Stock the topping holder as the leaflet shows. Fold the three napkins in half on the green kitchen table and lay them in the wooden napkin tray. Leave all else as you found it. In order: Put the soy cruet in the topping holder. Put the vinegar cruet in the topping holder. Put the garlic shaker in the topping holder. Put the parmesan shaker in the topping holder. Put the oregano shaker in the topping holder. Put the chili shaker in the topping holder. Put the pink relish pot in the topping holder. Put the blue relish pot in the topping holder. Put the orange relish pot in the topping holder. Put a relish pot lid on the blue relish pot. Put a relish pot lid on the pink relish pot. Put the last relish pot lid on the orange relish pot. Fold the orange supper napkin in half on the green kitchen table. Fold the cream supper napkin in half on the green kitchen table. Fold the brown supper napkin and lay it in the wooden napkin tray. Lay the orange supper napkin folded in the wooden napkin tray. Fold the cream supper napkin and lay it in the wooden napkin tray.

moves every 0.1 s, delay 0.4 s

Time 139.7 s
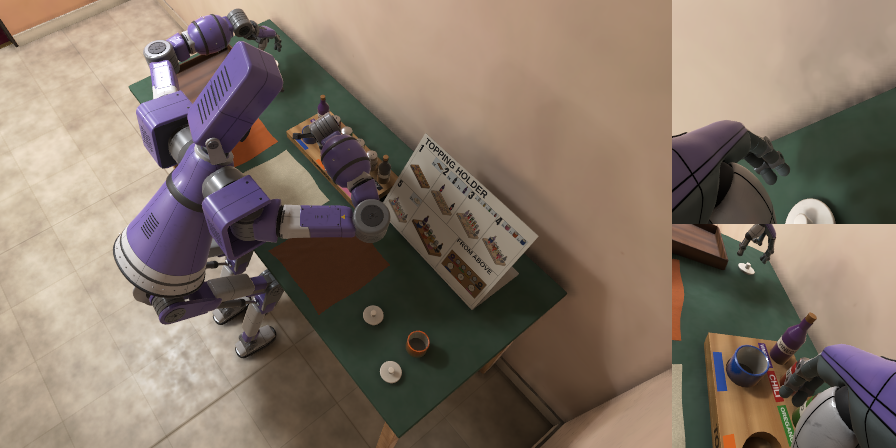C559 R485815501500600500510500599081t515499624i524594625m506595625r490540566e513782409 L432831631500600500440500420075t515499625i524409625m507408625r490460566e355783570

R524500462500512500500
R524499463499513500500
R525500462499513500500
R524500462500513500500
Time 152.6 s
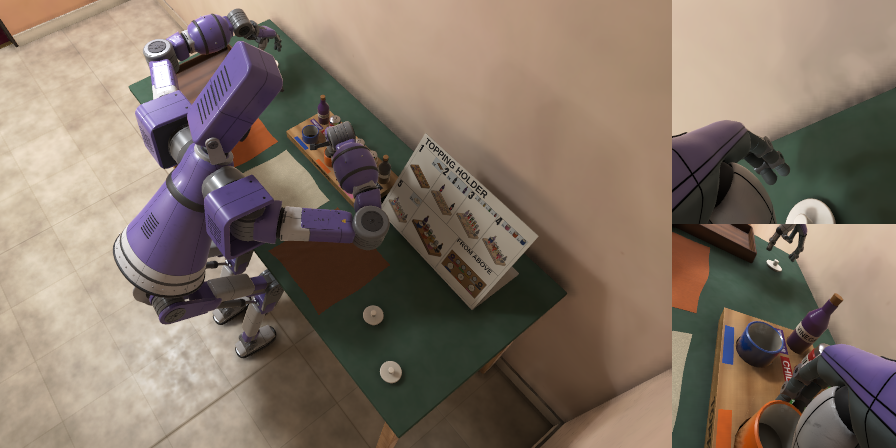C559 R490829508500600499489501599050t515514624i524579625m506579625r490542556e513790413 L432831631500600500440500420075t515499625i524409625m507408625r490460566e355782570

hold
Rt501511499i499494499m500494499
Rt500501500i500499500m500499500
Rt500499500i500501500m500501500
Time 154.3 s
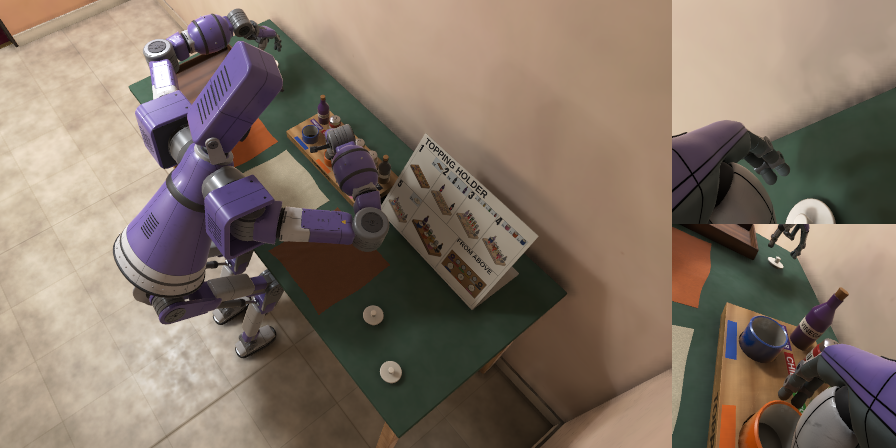C559 R490831508500600499489501599075t515501624i524591625m506592625r490540565e513791413 L432831631500600500440500420075t515499625i524409625m507408625r490460566e355782570

R500488500
R500475500
R500469499e502482502
R501472497e502483499
R505478490500503500500
R508486483500507500500
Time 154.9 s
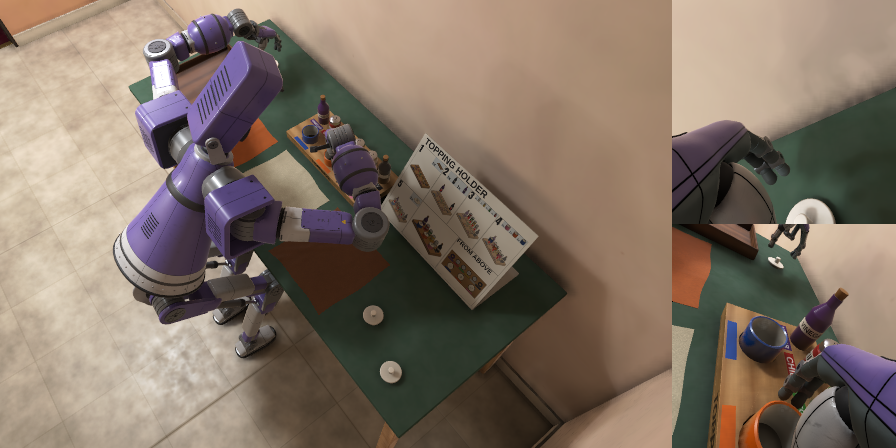C559 R490830508500600499489501599075t515501624i524591625m506592625r490540566e513791413 L432831631499600500440500420075t515499625i524409625m507408625r490460566e355782570

R511493476500509500500
R514498470500511500500
R515500467500512500500
R516501466500512500500
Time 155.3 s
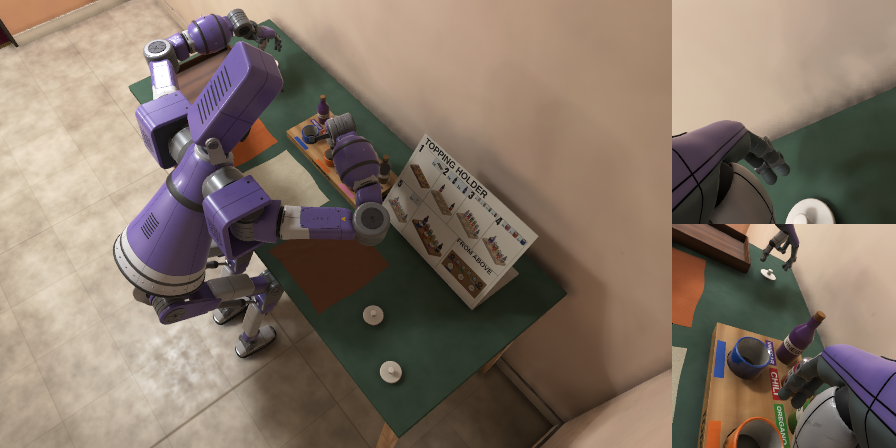C559 R491817505500600499492501600075t515501624i524591625m506592625r490540566e513784410 L432831631500600500440500420075t515499625i524409625m507408625r490460566e355782570

R516501465500513500500
R516500464500513500500
R517500463500513500500e483494462
R518501463500514500500e481494463
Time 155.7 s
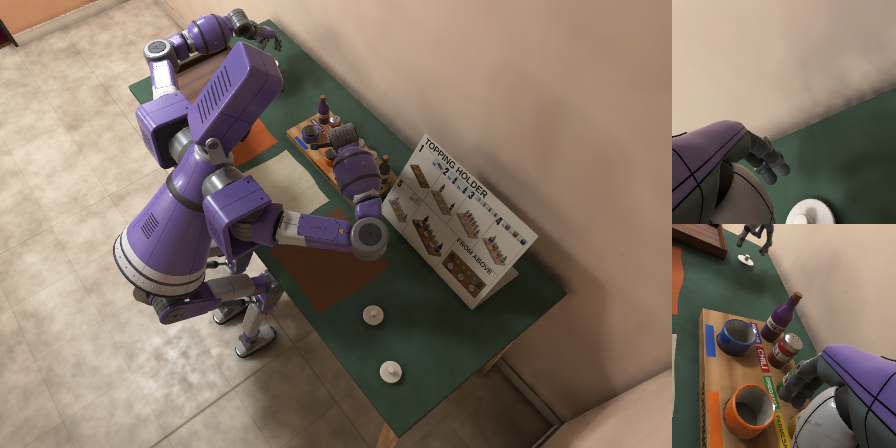C559 R497816493500600500508500600075t515501624i524591625m506592625r490540566e510783395 L432831631500600500440500420075t515499625i524409625m507408625r490460566e355782570

R518500461500515500500e477494461
R518500460500515500500
R519500459499515500500
R518502460499514500500
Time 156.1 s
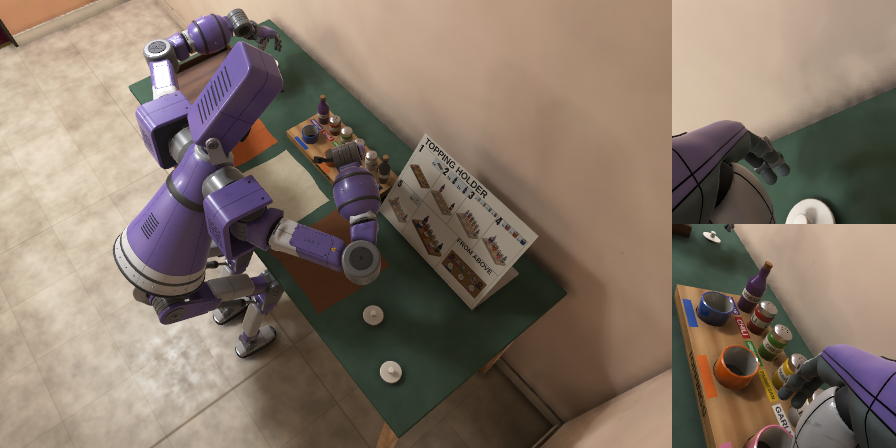C559 R503816479500600500525500597075t515501624i524591625m506592625r490540566e505782382 L432831631500600500440500420075t515499625i524409625m507408625r490460566e355782570

R517501458500514500500
R514501456500514500500
R509502456500512500500e463494471
R504503455500510500500e459496473
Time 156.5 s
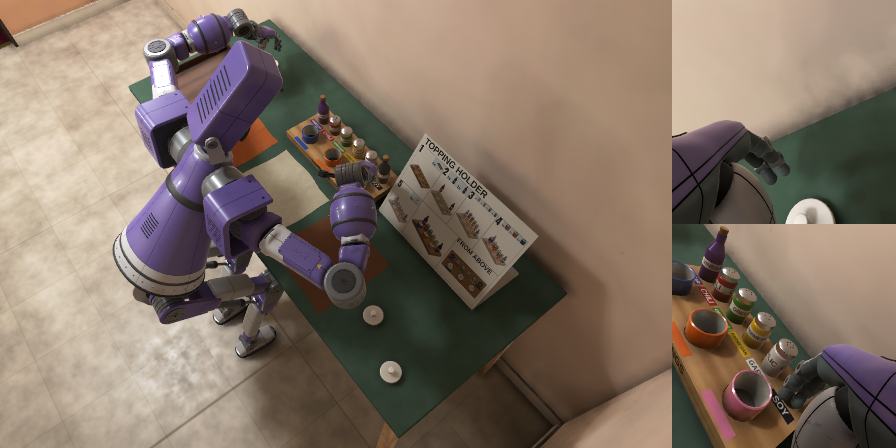C559 R510816462500600500545500589075t515501624i524591625m506592625r490540566e495780366 L432831631499600500440500420075t515499625i524409625m507408625r490460566e355781570

R500504455499509500500e457496475
R500503456499509500500
R500504456500509500500
R500504456500509500500
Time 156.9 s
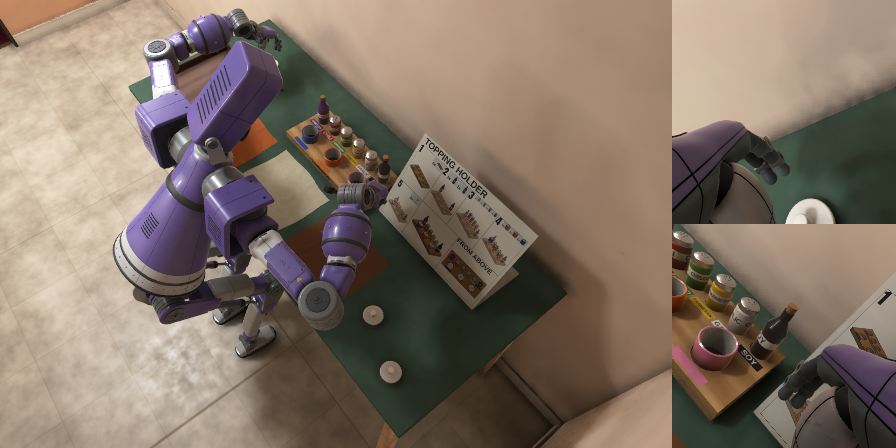C559 R516817444500600501562499578075t515501624i524591625m506592625r490540566e480777353 L432831631500600500440500420075t515499625i524409625m507408625r490460566e355782570

R500504456500509501500
R500504458500508501500e462499492
R500504460499508500500e465502494
R500503460499508500500e467501496
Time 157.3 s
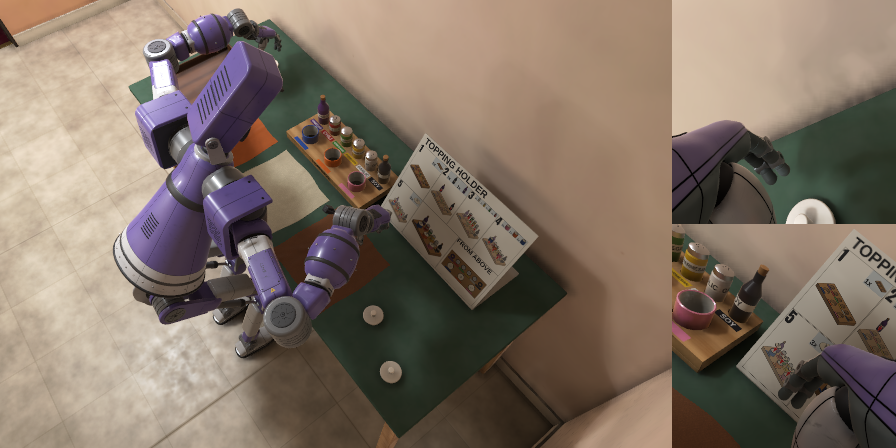C559 R516819423501600501573499568075t515501624i524591625m506592625r490540566e456774342 L432831631500600500440500420075t515499625i524409625m507408625r490460566e355782570

R500503461500508500500e470500498
R500503462500508500500e472499499
R500503463500507500500e476501500
R500503465499507500500e480502501
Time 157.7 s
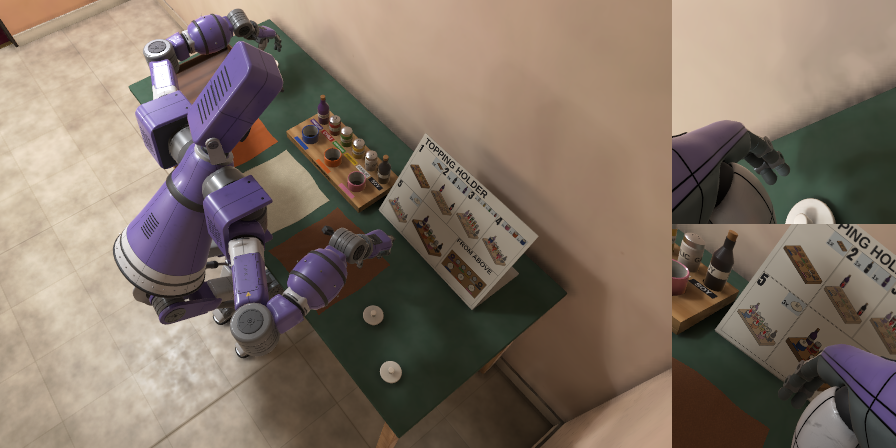C559 R516820405500600500581500559075t515501624i524591625m506592625r490540566e441773339 L432831631500600500440500420075t515499625i524409625m507408625r490460566e355782570

R500503465499507500500e481502501
R500504469500506500500e484502501
R500507474500506500500e488502501
R500513479500505500500e492503501
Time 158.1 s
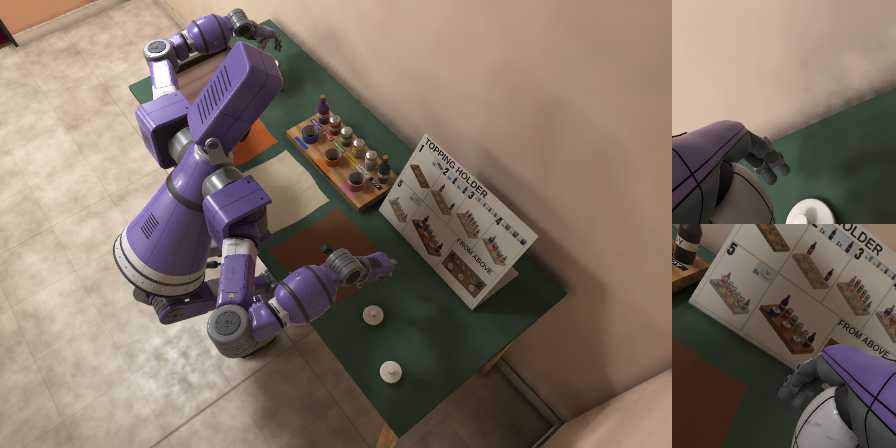C559 R516821392500600501586499551075t515501624i524591625m506592625r490540566e432774339 L432831631500600500440500420075t515499625i524409625m507408625r490460566e355782570

R500520488e498504501
R500524494e499505500
R500516499e501504500
R500506500
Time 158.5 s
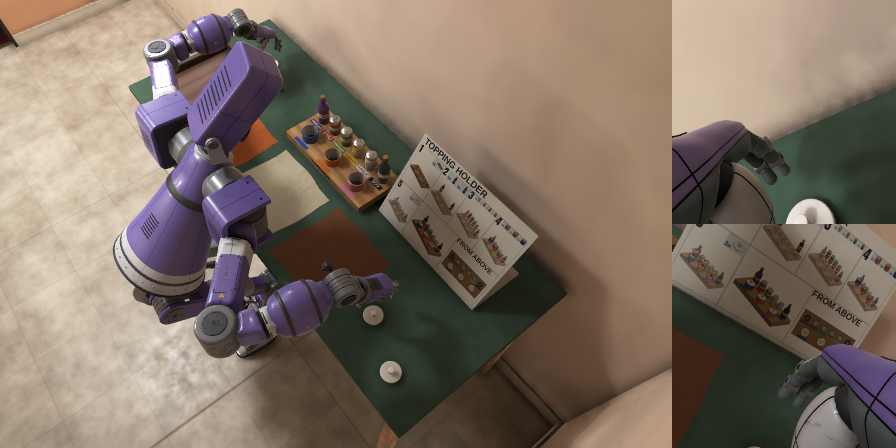C559 R516824377500600501591499542075t515501624i524591625m506592625r490540566e425775340 L432831631500600500440500420075t515499625i524409625m507408625r490460566e355782570

hold
hold
R500502500t500503500i500497500m500497500 L500503500t500498500i500503500m500503500
R500505500t500508500i500491500m500492500 L500506500t500492500i500508500m500508500
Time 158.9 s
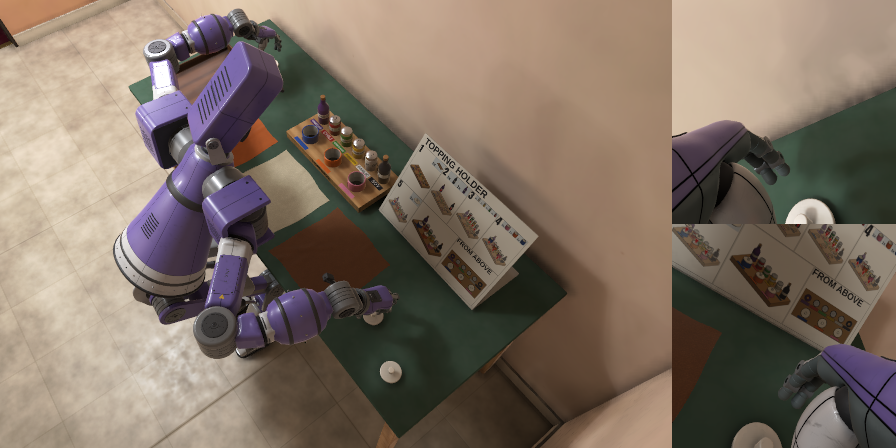C559 R516832375500600501591499540075t515501624i524591625m506592625r490540566e424777340 L432831631500600500440500420075t515499625i524409625m507408625r490460566e355782570

R501507500t500512500i500488500m500488500 L500509500t500489500i500512500m500512500
R501507500499501500500t500512500i500488500m500488500 L500509501t500489500i500512500m500512500
R500508499t500511500i500488500m500488500 L500509501t500490500i500512500m500512500
R500509499t500510500i500495500m500490500 L499509501t500490500i500505500m500507500
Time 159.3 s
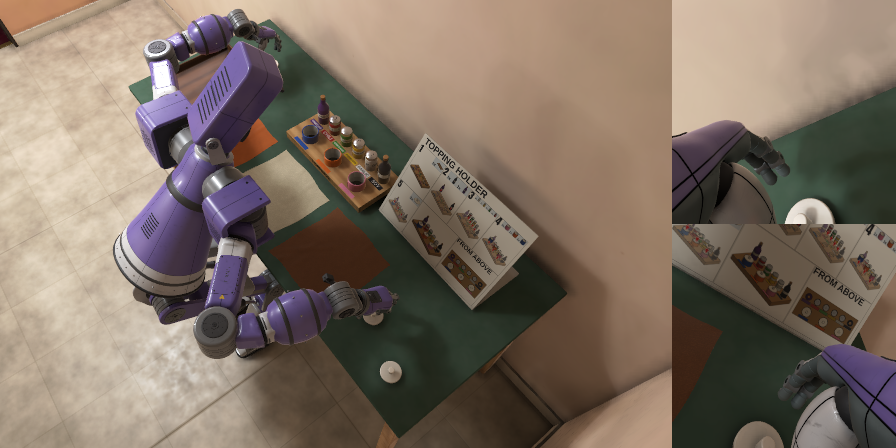C559 R516832375500600501591499540072t515503624i524589625m506590625r490540566e424777340 L432831631499600500440500420073t515498625i524410625m507410625r490460566e355782570

R500509500t500508500i500495500m500495500 L499510500500500499500t500491500i500505500m500505500
R500508500t500503500i500497500m500497500 L500509500t501500500m500501500
R500507500t500499500i500499500 L500508500t501494499i499507499m500506499r500500498
R501506500t501505499i499497499m500496499r500500499 L500507501t500497500i500502500m500502500r499500500
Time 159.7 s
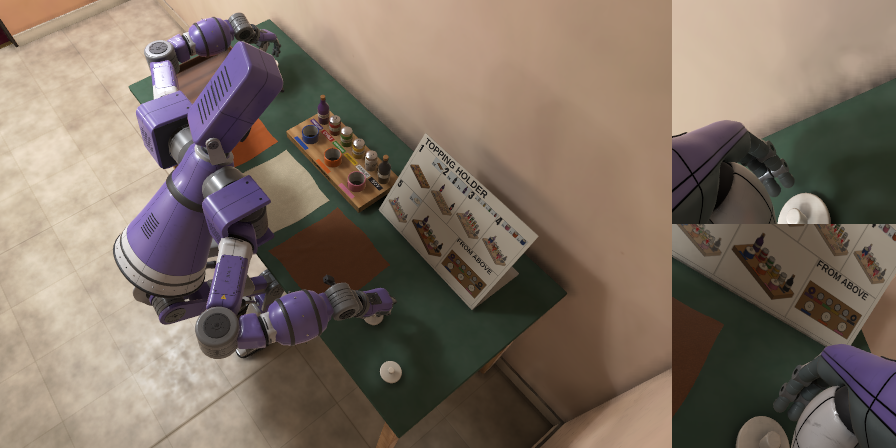C559 R516836374500600500592500540040t515518624i524573625m506573625r490540566e425777340 L432836631499600500440500420042t515483625i524426625m507426625r490460566e355783570

R500504500500500501500t500502500i500499500m500499500r500500501 Lt500492498i499503499m500503499r500500499
Rt501507499i500497500m500497499r500500499 L500502500t499500500i500499500m500499500r500500501
Rt500499500i500500501m500501500r500500501
Lm500499501
